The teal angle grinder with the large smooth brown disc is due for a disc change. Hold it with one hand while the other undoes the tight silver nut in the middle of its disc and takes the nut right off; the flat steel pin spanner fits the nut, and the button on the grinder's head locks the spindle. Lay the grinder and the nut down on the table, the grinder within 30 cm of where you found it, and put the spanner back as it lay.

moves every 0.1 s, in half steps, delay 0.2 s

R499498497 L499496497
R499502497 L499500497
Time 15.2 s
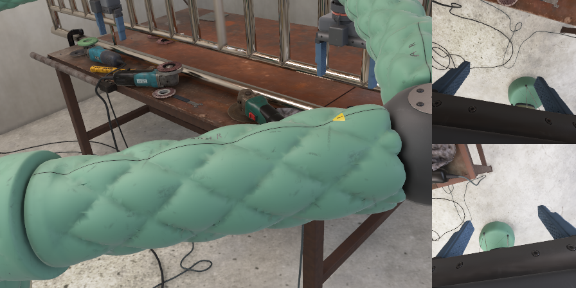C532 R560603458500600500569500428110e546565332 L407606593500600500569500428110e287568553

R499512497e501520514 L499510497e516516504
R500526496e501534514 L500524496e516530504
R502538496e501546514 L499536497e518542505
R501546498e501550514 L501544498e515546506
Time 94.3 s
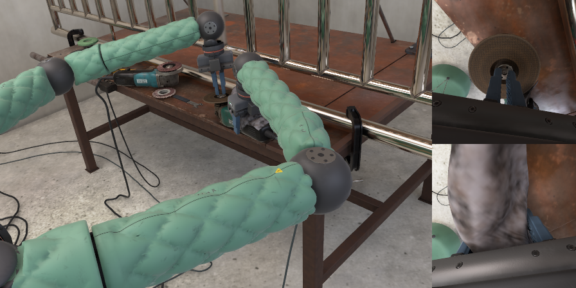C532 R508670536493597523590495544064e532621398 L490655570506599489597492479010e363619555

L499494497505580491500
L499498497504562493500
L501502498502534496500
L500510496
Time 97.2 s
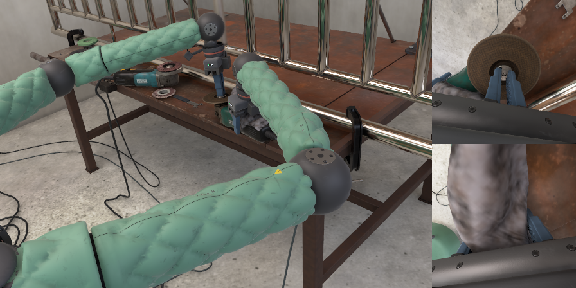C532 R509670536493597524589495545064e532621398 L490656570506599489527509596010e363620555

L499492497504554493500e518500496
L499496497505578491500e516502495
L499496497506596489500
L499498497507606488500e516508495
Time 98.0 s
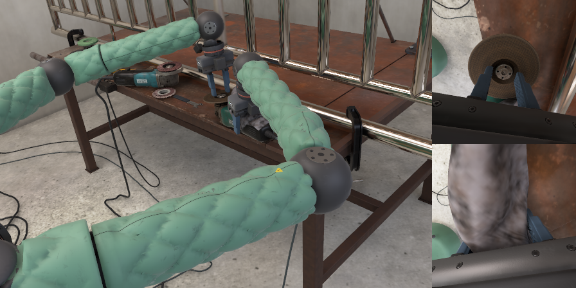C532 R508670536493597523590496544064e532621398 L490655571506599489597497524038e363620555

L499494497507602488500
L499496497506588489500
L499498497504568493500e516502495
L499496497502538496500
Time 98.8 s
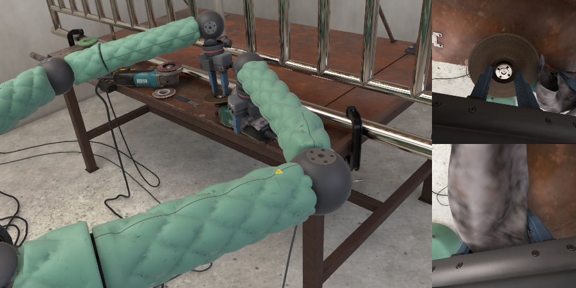C532 R508670536493597523590496544064e532621398 L490655570506599488570488430038e363619555

hold
L500498496
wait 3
L501498498
L501502498503500499500
L499506497
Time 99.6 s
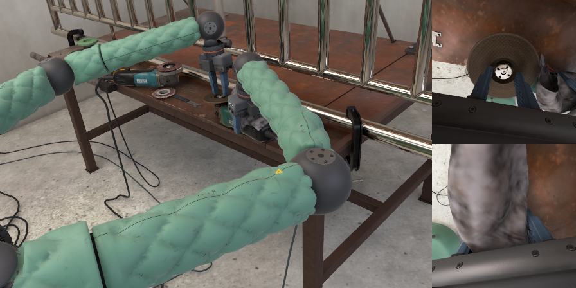C532 R508670536493597523590496544064e532621398 L490655570506599488571488430038e363619555

L499506497
hold
L501500498500500500497
hold
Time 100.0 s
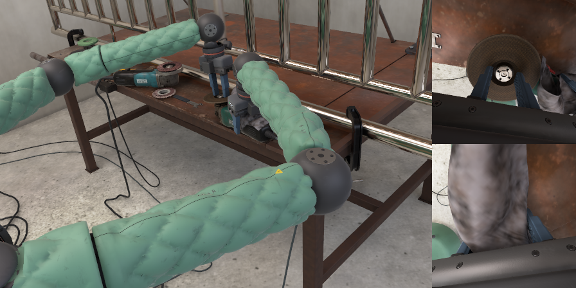C532 R508670536493597523590496544064e532621398 L490656570506599490571488430038e363620555

hold
L500500496500500500497
hold
L500500496501500498497
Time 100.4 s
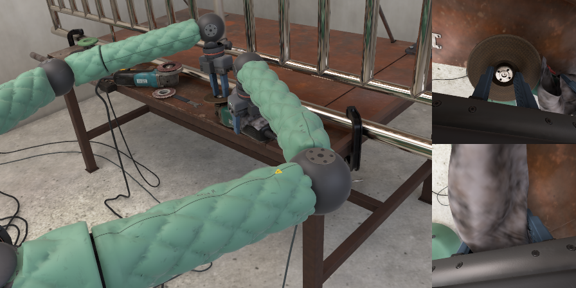C532 R508670536493597523590496544064e532621398 L490657571506599489571489430032e363620555

hold
L502500496500500500497
hold
L499500497
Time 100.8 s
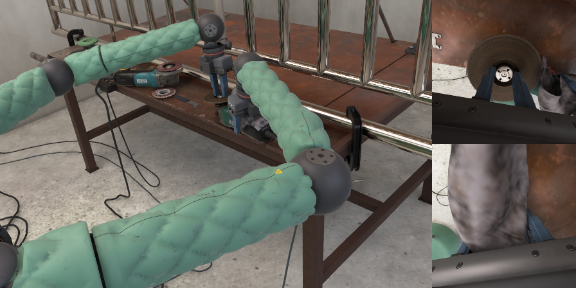C532 R508670536493597524590495544064e532621398 L490656570506599490571489430029e363620555

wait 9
L499498497
L499494497
L499486497
L498478499
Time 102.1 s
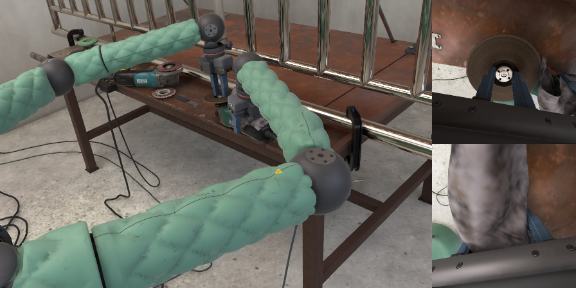C532 R508670536493597524590495544064e532621398 L490656570505599490571489430029e363620555

L498474499
L498476499
hold
L499492497
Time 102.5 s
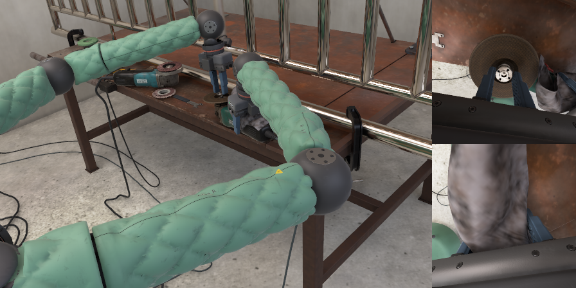C532 R508670536493597523590495544064e532621398 L490653571506599490571489430029e363618555

hold
hold
L494498511502500501500
L490498528504500502500
L484498552507500504500
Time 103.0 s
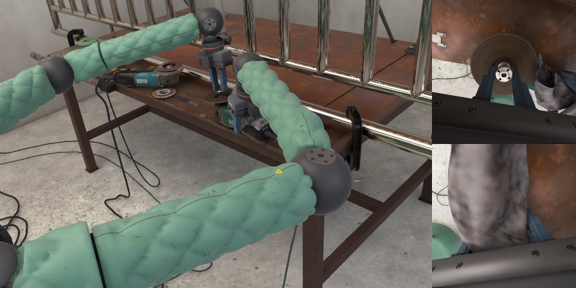C532 R508670536493597523590496544064e532621398 L490652571506599490571489430029e363618555

L479502570511500506500
L475512577511500506500e518494496
L476524576511500506500
L481546558507500504500
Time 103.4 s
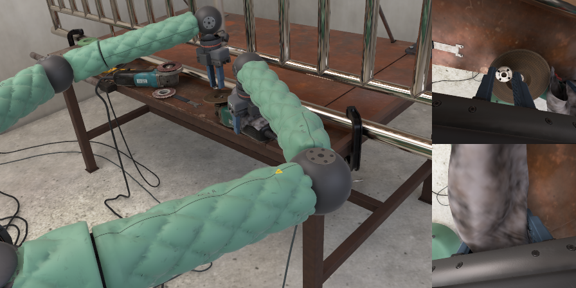C532 R508670536493597523590495544064e532621398 L486653584502600495571495430029e363616555

L485566542505500503500
L490570528
L493560517
L496544507
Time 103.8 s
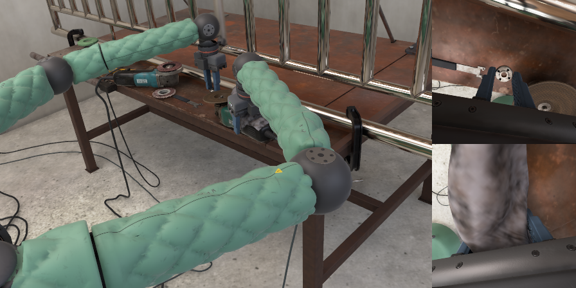C532 R508670536493597523590496544064e532621398 L482665597500600499571500429029e362621555

L497526501
L499512497e522510493
L501504498501500498516
hold
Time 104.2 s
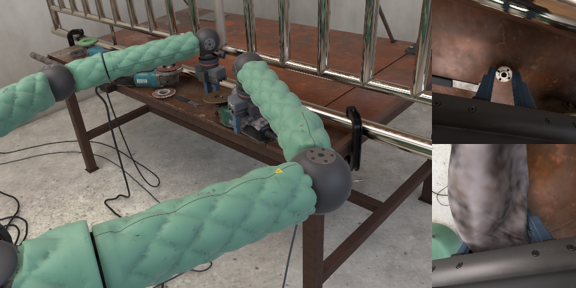C532 R508670536493597523590495544064e532621398 L481675599500600500571500429029e362624555

hold
hold
hold
hold
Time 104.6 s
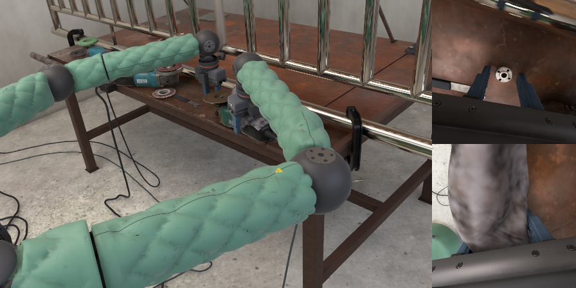C532 R508670536493597524590496544064e532621398 L482676599500600500571500429045e362624555

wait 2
R496490498501504503500 L499488497
R490490497499510506500 L497478496
R484490496499516511500 L498466495498500499500
R477490497500522518500 L497458494496500495540
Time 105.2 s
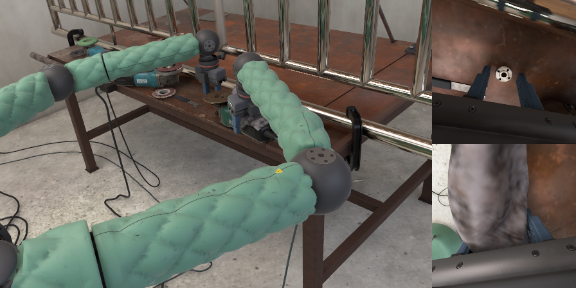C532 R508670536492597523591498542064e532621398 L481674599500600500571500429045e361623555

R472488497499524522500 L493458487490498488540
R471490496499526522500e495520509 L487462482484496483540
R468490497499526522500 L483468480480494478540e470518505
R468488497499526524500 L486466475478494473523e463522505
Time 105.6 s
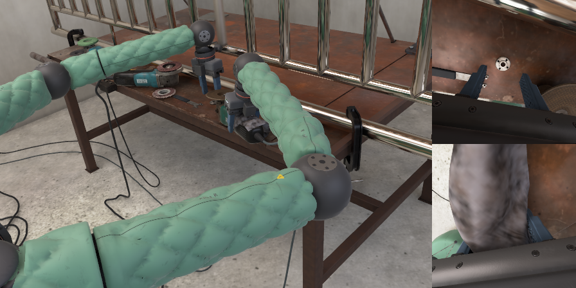C532 R503670535482595524596512526064e532624397 L480666597508599493572490431077e356623556

R465484497499522524500 L486464470476494472500e460526504
R467488494497520523500 L483468473476494473500
R467490494499522524500 L484468475476494472500
R469490495499524524500 L486470475476492472500
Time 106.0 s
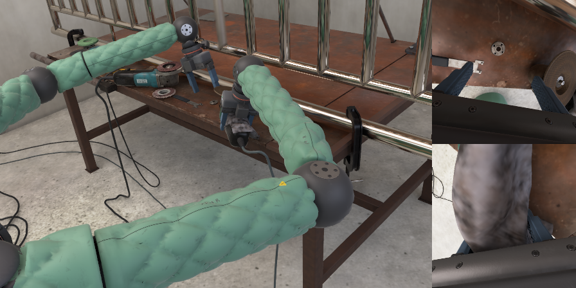C532 R496669535472592527596528506064e533628396 L476660592528593477570464438100e344627558

R469490495498522526500 L493474471476492472500
R471490496498522526500 L497478467475494471500
R472490497501522528500 L501484464476494474500
R474488498503520529500 L504486463476494474500
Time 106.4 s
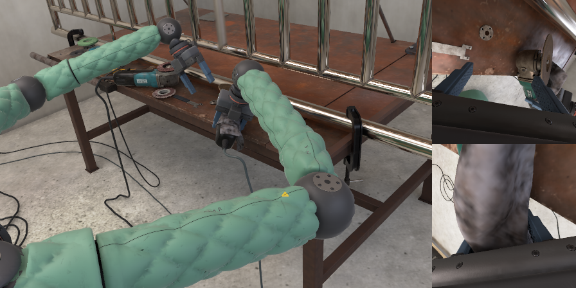C532 R490669535462587532589544488064e533633393 L474655586548580464563440451100e333635558

R478488502506518528500 L504486462476494472500e480546491
R482488504510516528500 L504484463476494472500e478542491
R483488507512516529500 L504482463476494472500e483548489
R483488507511516531500 L504484463476494472500
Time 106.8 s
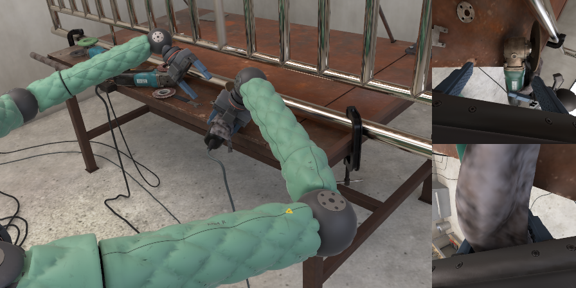C532 R486668536451577541576560477064e534641389 L475652579565561454550421466100e325643556

R485488508512516529500 L503486465476494472500
R485486508514516530500 L503484465476494472500
R485486508514516530500e489552487 L504484466477494474500
R485486508513516527500 L505486469480496478500
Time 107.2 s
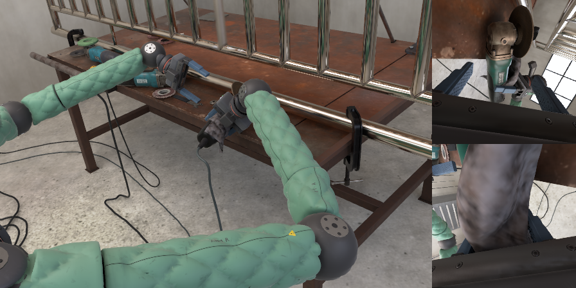C532 R484667538443562554558577473064e533651384 L476649571577537449533407483100e318654553

R489484508513516527500 L508490472486496484500
R490484506513516527500 L511496479492498489500
R491480504516514526500 L517498482
R496476500515512531500 L517500484
